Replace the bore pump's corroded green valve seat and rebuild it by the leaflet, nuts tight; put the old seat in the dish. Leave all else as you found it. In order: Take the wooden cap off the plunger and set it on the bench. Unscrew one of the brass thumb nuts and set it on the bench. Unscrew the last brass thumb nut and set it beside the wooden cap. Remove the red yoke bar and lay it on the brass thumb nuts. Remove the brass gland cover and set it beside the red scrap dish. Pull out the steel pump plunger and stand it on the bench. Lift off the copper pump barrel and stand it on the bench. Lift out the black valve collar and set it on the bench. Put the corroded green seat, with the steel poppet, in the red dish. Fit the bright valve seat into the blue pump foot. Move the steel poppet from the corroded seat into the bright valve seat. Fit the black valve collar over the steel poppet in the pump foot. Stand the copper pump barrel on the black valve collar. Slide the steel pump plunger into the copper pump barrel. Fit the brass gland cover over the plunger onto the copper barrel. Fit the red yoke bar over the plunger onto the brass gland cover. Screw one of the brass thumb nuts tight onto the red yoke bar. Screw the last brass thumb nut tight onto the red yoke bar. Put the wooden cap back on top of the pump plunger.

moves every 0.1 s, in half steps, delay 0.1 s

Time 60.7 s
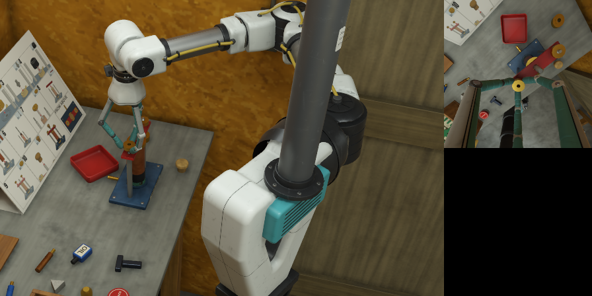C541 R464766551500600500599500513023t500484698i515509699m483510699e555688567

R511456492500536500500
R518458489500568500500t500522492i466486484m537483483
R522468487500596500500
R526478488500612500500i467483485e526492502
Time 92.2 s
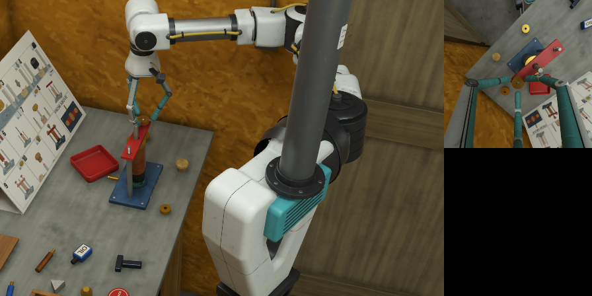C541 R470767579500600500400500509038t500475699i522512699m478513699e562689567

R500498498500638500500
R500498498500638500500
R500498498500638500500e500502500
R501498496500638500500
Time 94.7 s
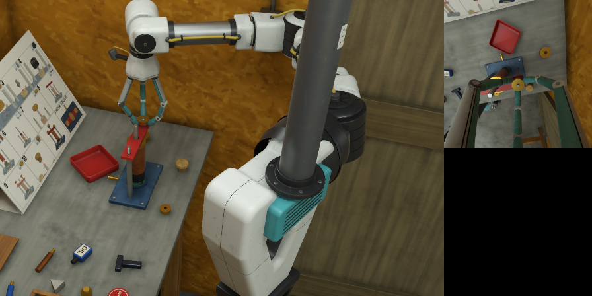C541 R471769579500600500574500567027t500481699i517510699m483509699e562693566

R498496498500374500500t500520493i475485490m524488490
R498496498500368500500
R500496498500364500500i477485490e504492501
R500496498500362502500t500519494i477484490m525489490
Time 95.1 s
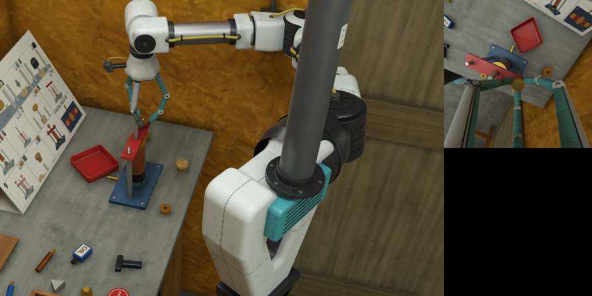C541 R471769579500600500511500599023t500482698i515510699m484508699e561692566

R500496498500362500500t500520493m526489489
R500496498500362500500i476483489
R498496498500364500500t500523492i472482487m529486487e502494500
R499496496500364500500t500525491i470481486m531485486
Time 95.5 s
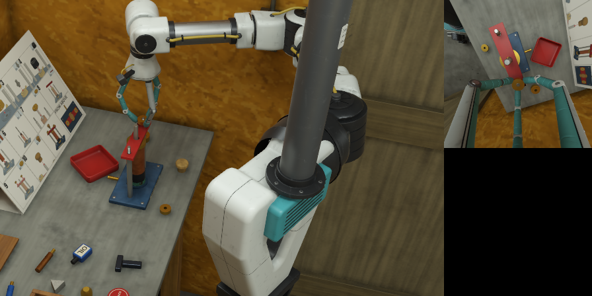C541 R471769579500600500438500578023t500482698i516509699m484508699e562691567

R499496496500364500500t500526490i468480485m533484485
R499496496500362500500e502494500
R499496496500362500500
R499496496500362500500
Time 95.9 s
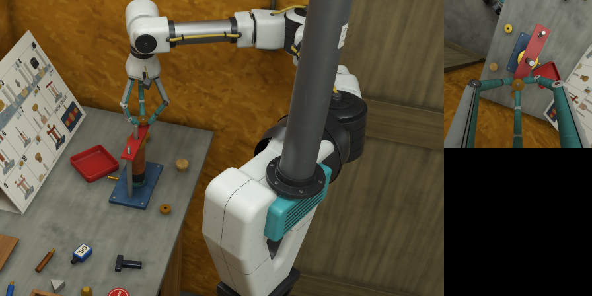C541 R471769579500600500401500513023t500483698i515509699m484508699e562690567

R499496496500362500500e502494500
R499496496500362500500
R499496496500362500500
R499496496500364500500e502496500
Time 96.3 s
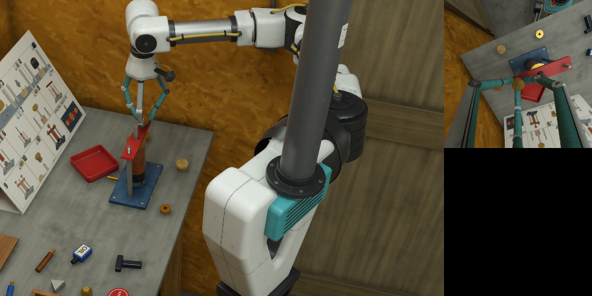C541 R471769579500600500427500432023t500483698i516509699m484508698e562689567

R499496496500364500500
R501494496502364500500
R501496496502362500500i468479484m533485485e504492501
R501496496502362500500
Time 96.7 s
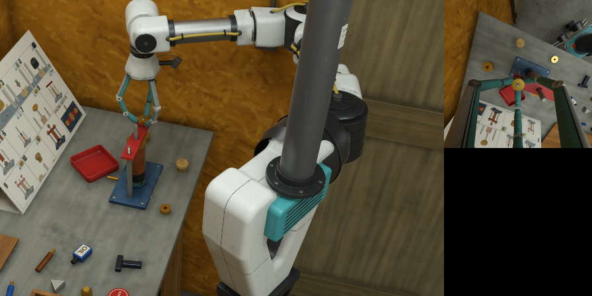C541 R470769579500600500485500401023t500483698i516509699m485509699e562689567

R501496496500362500500
R501496496500362500500
R501494496500364500500
R501494496500364500500e502494500
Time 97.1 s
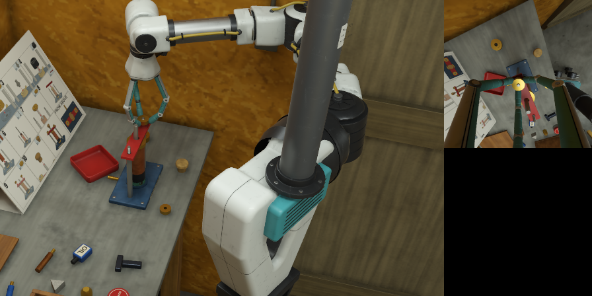C541 R470769579500600500566500425023t500483698i516509699m485509699e562688567

R501496496502364500500
R501496496502370500500
R501496496502406500500
R500496498500446500500
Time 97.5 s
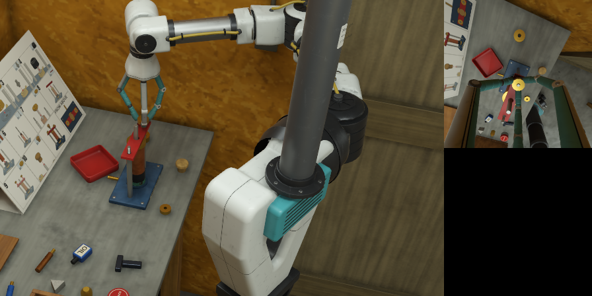C541 R470769579500600500598500481023t500483698i516509699m485509698e561687567

Rt500525491m532483484
hold
hold
hold
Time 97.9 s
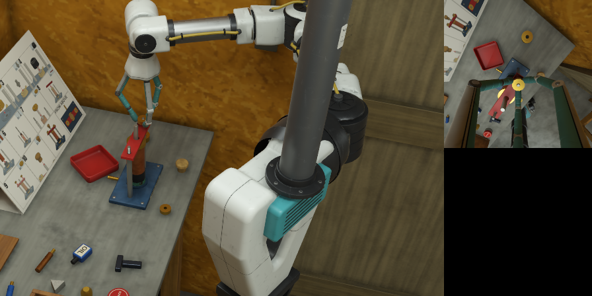C541 R470769579500600500599500487023t500483698i516509699m485509698e561687567

R500496498500504500500t500513496i483489493m517491493
R500494498500512500500t500499500i500500501m500500501
R500494498500530500500i501500500m499500500
R501494496500554500500t500499500i501501500m499501500e502496500
R501494496500586500500t500498500i501501499m499500499
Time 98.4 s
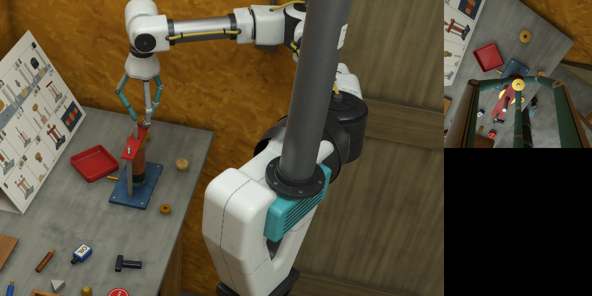C541 R470769579500600500595500467028t500481698i519510699m483511699e561687567

R501490496502612500500t500498500i502501500m499500500
R501490496502628500500t500497500i502502500m498501500
R501490496500636500500m498501500e502500500
R503492496500638500500t500498500i502501500m497501500e502498500
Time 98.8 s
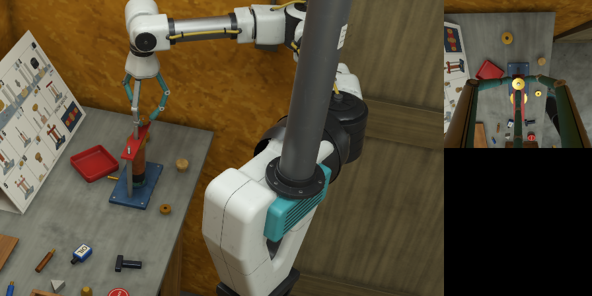C541 R470768579500600500559500419033t500477698i520512699m481512699e562687567

R503494496500638500500t500498501m498501500e502498500
R501496496500640500500t500498501i501501500m498501500
R500496498500640500500
R500498498500640500500t500499500
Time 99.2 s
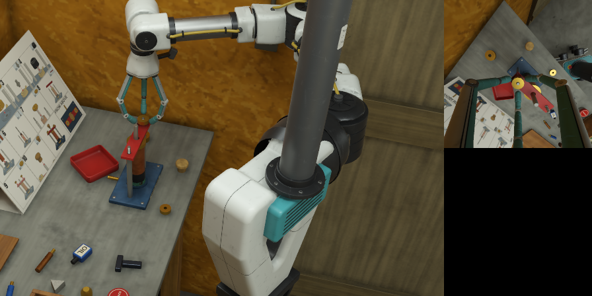C541 R470767579500600500484500401037t500475699i522513699m478513699e562687567

R501498496500640500500e498506500
R501498496500640500500
R499496496500640500500
R501498496500638500500e500502500
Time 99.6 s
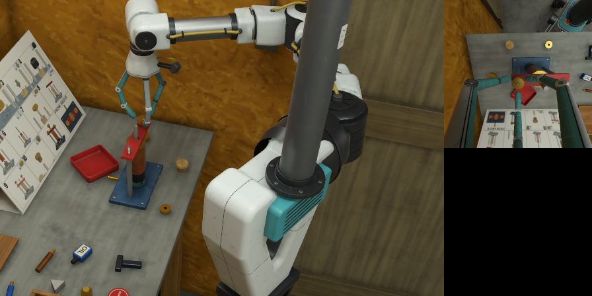C541 R471767579500600500418500442038t500474699i522513699m478513699e562688567

R501498496500638500500
R501498496500640500500
R501496496500640500500
R500498498500640500500e500502500
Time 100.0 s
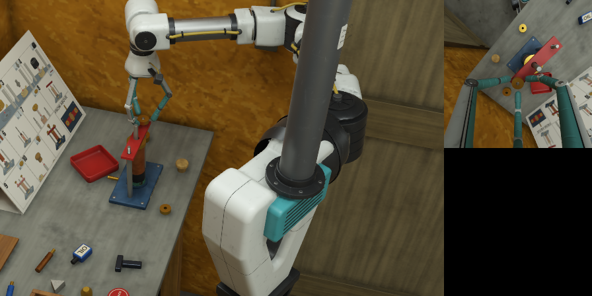C541 R471767579500600500401500517038t500474699i522513699m478513699e562689567

R500498498500640500500
R500500498500640500500
R501502496500640500500
R501506496502638500500
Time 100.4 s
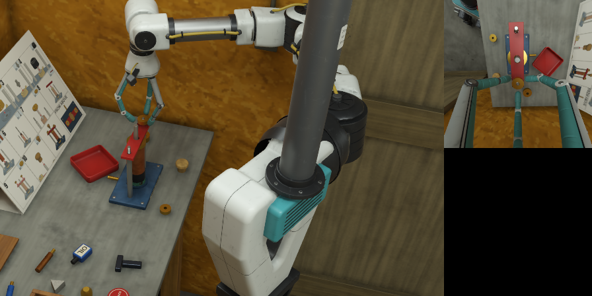C541 R471768579500600500443500582038t500474699i522513699m478513699e562690567

R500506498502632500500e504510499
R501504496502596500500
hold
hold
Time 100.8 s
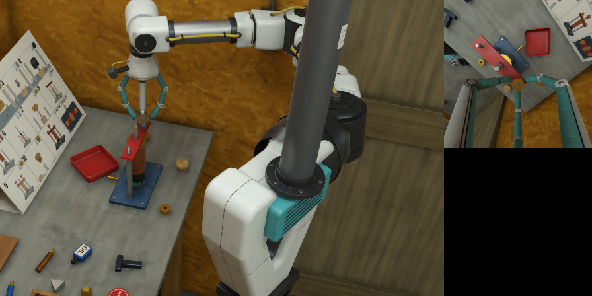C541 R471769579500600500498500600038t500474699i522513699m478513699e562691567

hold
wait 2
Rt500505500i496498500m503498500
R500498498500498500500
R500498498500492500500t500505500i496498500m503498500
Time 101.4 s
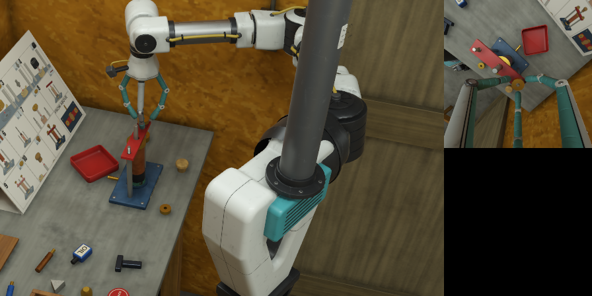C541 R471769579500600500501500600033t500477699i520512699m480512699e562691567

R500498498500482500500t500505500i496497500m503498500
R501498496500464500500t500500501m503498500
R501496496500444500500t500499500i501500500m503498500
R501498496500414500500t500507498i494496498m506497498e504494501
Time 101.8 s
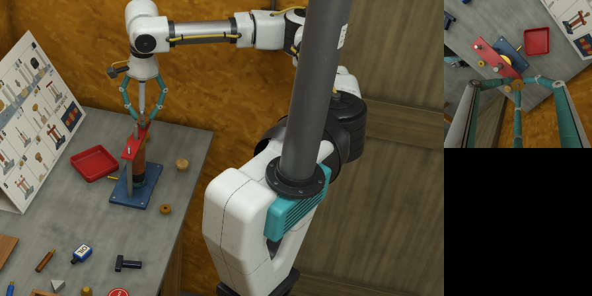C541 R471769579500600500484500599028t500479700i517511700m482510699e562691567

R501496496500390500500t500518494i480488492m519490493
R498496498500374500500t500521493i475485490m524487490
R500496498500366500500t500519493i477485490
R500496498500364500500m524488490e502496500
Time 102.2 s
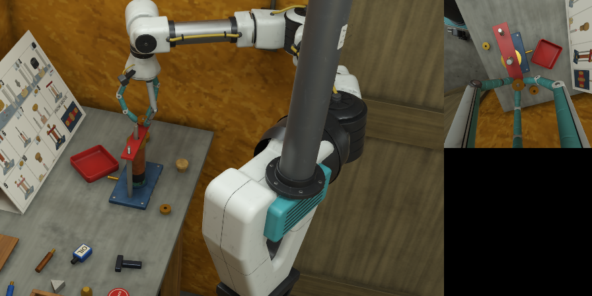C541 R471769579500600500427500568023t500482699i514510699m483508699e562690567

R500496498500362500500t500520493i477484489m526488489
R498496498500362500500t500522492i473482488m529486488
R498496498500362500500t500518494i478484491m524489491e502492500
R498496498500362500500t500519493i477483489m526488489
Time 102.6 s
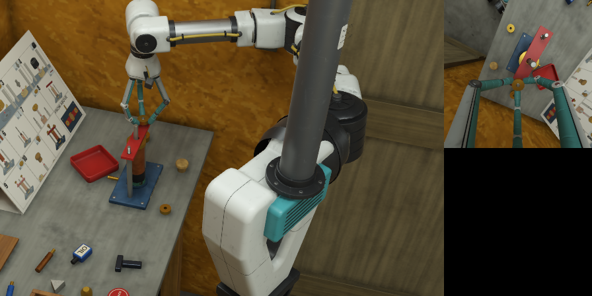C541 R471769579500600500400500507023t500483699i515510699m483508699e562690567

R498496498500362500500t500522492i473482487m529487488
R499496496500362500500t500525491i469480485m532484486
R499496496502364500500t500526490i468480484m533483485e502496500
R499496496502364500500
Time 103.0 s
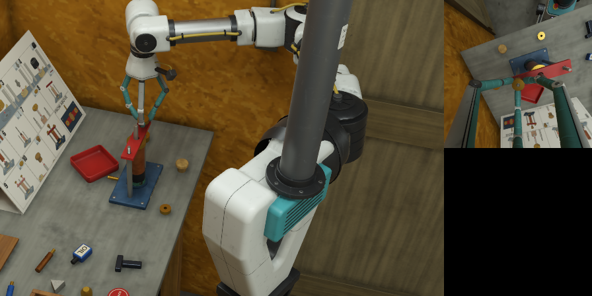C541 R471769579500600500424500435023t500483699i515510699m484508698e562689567

R499494496500362500500
R499496496500362500500e502494500
R499496496500362500500
R501494496500362500500
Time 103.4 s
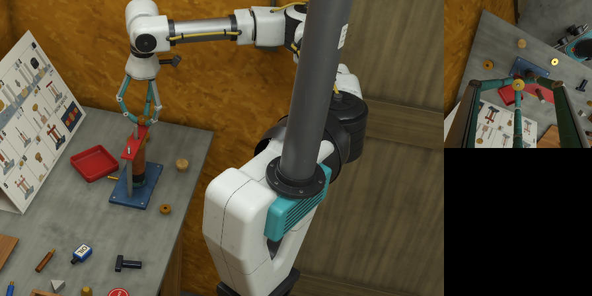C541 R471769579500600500501500400023t500483699i515510699m484509698e562688567

R501494496500362500500
R501496496500362500500t500523492i470481486m530485487e502494500
R501498496500364500500t500525490i467480483m533483484
R501498496502364500500
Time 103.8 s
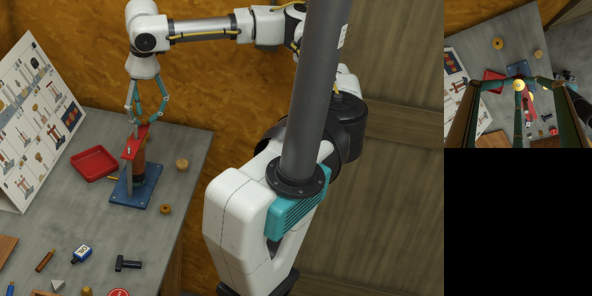C541 R470769579500600500564500423023t500483699i515510699m484509698e561687567

R501496496500370500500
R501496496500406500500m533482485
R501496496500446500500
hold
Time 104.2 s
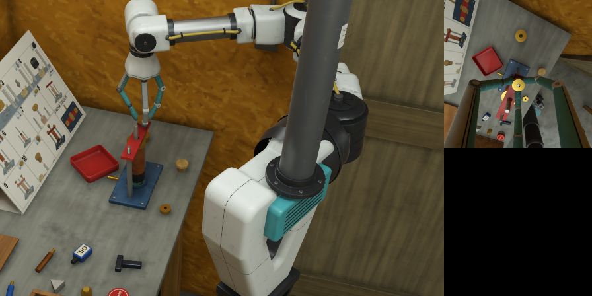C541 R470769579500600500598500478023t500483698i515510699m484509698e561687567

Rt500517494i476485489m524487490
Rt500516495i476486490m523488491
hold
R500496498
R500492498
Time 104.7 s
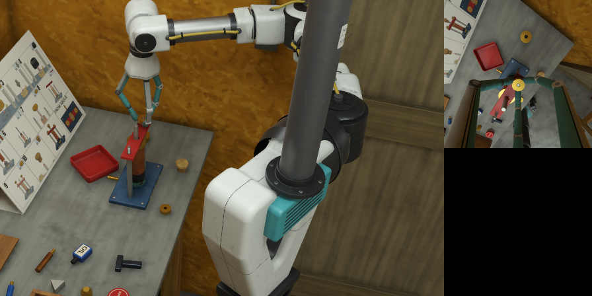C541 R470769579500600500599500484023t500483698i515510699m484509699e561687567

R501488496
R501484496
R501486496
hold
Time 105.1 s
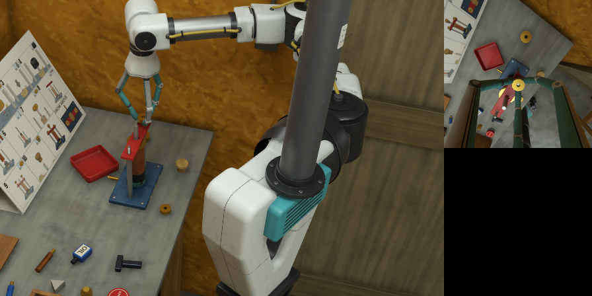C541 R470767579500600500599500483023t500483698i515510699m484509699e561687567

R500492498
hold
hold
hold
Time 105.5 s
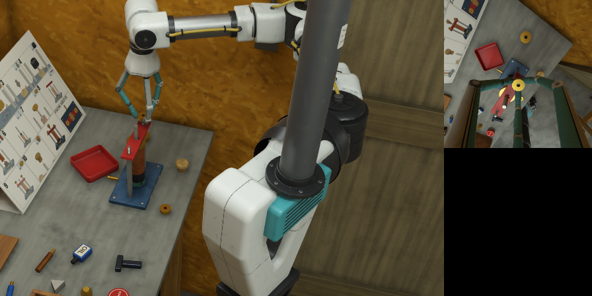C541 R470766579500600500599500483023t500483698i515510699m484509699e561686567

R501482496e504488501
R503468494500506500500
R510456489500534500500
R519458485500566500500
R525466482500596500500
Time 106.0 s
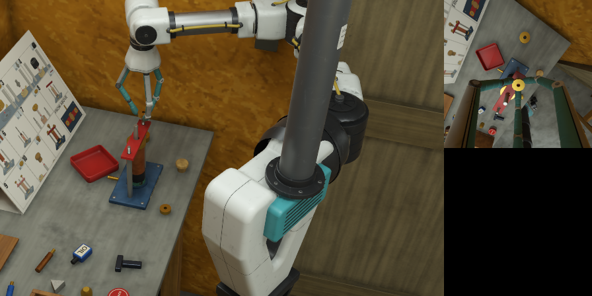C541 R471762578500600500597500474023t500483698i515510699m484509699e563684567

R530478478500610500500
R530488476500618500500t500519494i472484487m527486488e535498499
R532494475500620500500t500522492i468482484m530484486e535496499
R530494476500622500500t500524491i465480483m533482484e533496499
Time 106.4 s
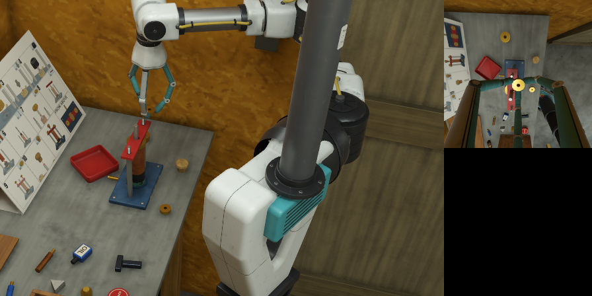C541 R476759575500600500557500418023t500483698i515510699m484509699e568683567

R532498475500622498500i466480483e531500499
R532498475498622498500e535502497
R532500475498622500500e535504497
R532506477500622500500e533502497
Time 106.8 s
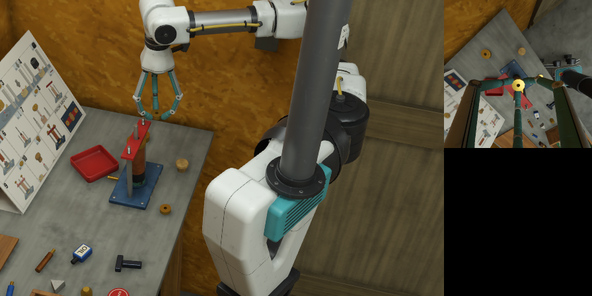C541 R482759571500600500492500400023t500483698i515510699m484509699e573683567

R530516476500622500500
R530528476500622500500
R532542477500620500500
R532562475500620498500
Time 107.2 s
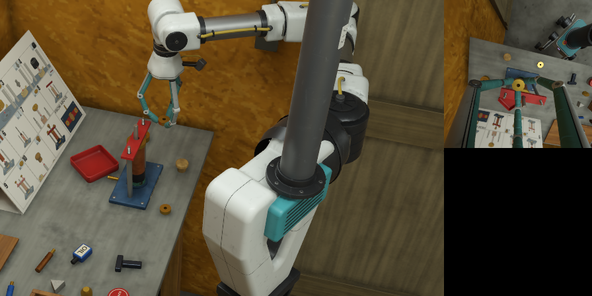C541 R486762568500600500437500422023t500483698i515510699m484509699e578685566

R532580477500616500500
R528604478498610500500e523536493
R525620480500600500500m534483484e519542493
R521632483500580500500e509546493
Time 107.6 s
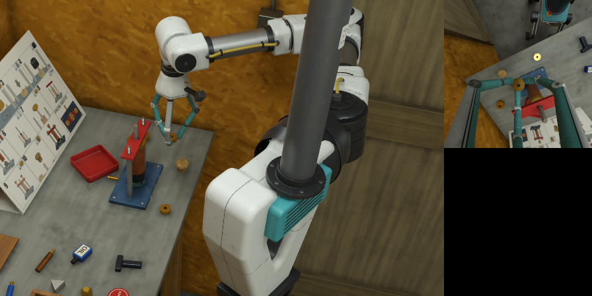C541 R491776565500600500403500476023t500483698i515510699m484509699e581691565

R516636486500560500500e499548494
R512632490500538500500
R507618493502522502500
R503594494502510502500
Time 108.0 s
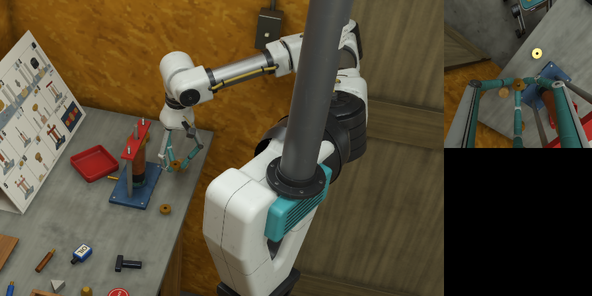C541 R493799563501600499400501510023t500483698i515510699m484509699e580699564

R503568496
R500542498
R501524496t499516495i475484488m526489489
R500510498t499515496i476485489m525489490
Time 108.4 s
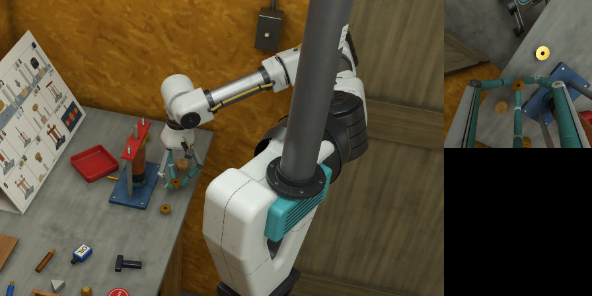C541 R493811563500600500401500512023t500483698i515510699m484509699e578703563

hold
Rm524489490
hold
R501498496
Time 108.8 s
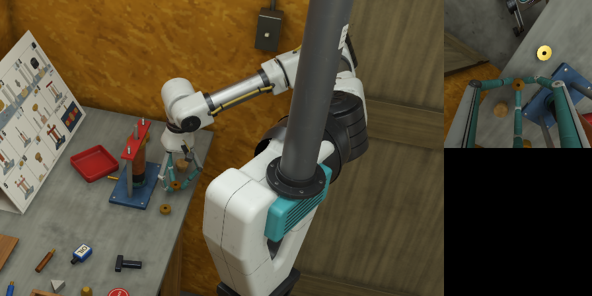C541 R493811563500600500401500512023t500482699i516509699m484509699e578703563

hold
Rt500508498i487493495m512494496
Rt500501500i500500501m500500501
Rt500499500i501500500m499501500
Rt500498500i501500500m499501500
Rt500498500i501500499m499501499
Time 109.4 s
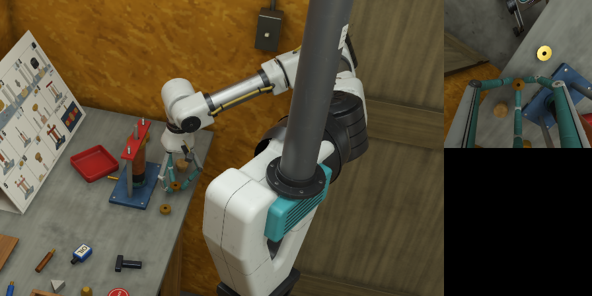C541 R493811563500600500401500512028t500481699i518511700m482510699e578703563

Rt500498500i502501500m498501500
Rt500492500i507504500m493504500
Rt500486500i512507500m488507500
Rt500483500i515508500m485508500
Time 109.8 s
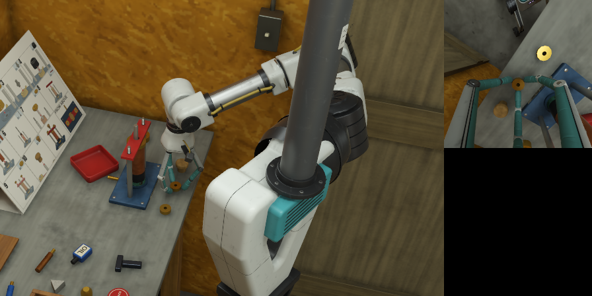C541 R493811563500600500401500512040t500474699i522513699m478513699e578703563

Rt500483500i515509500m484509500
Rt500484500i514508500m485508500
hold
Ri505503500
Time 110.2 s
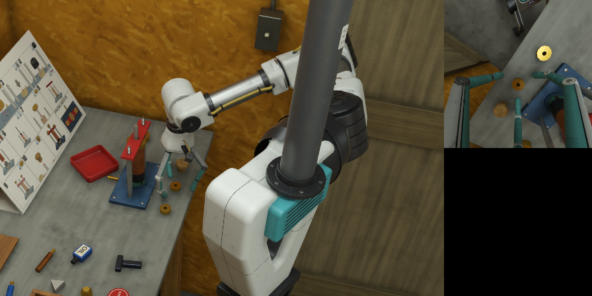C541 R493811563500600500401500512084t500451699i541524700m458524699e578703563

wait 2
R500496498
R500490498
R500480498
R498462498
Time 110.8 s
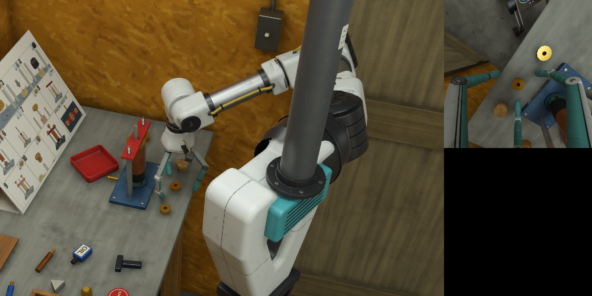C541 R493811563500600500401500512090t500449699i544526700m455526699e579703563

R499440496
R496416497
R495392495e513456506
R490376497500502498500e509450507
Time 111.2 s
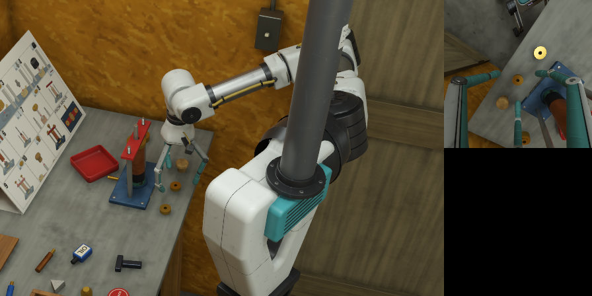C541 R493801563499600500401499512090t500449699i544526700m455526699e581698564

R483366493
R475366492
R467368491500502500500
R457378489500504500500
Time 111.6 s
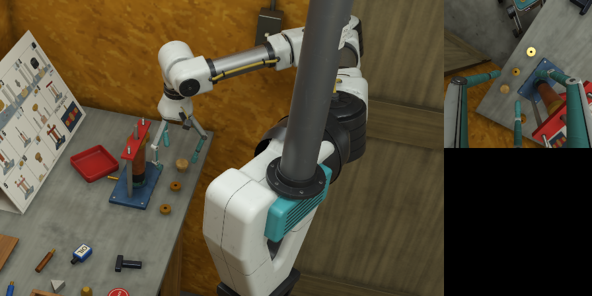C541 R490780563500600500401499513090t500449699i544526700m455526699e580691565

R449398488500506500500
R435426486498506498500
R422456484498508498500e424486507
R412482480e417496503
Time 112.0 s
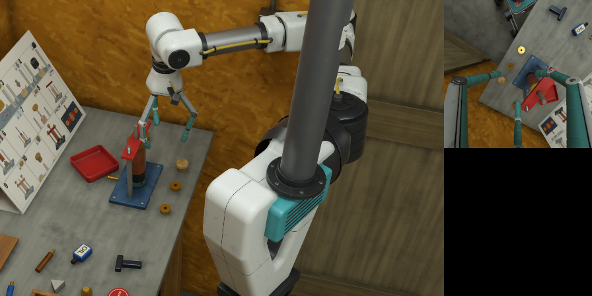C541 R481764561500600500401500516090t500449699i544526700m455526699e571687567

R416506481500508500500e421504500
R434524484e436510498
R459542490
R481546495
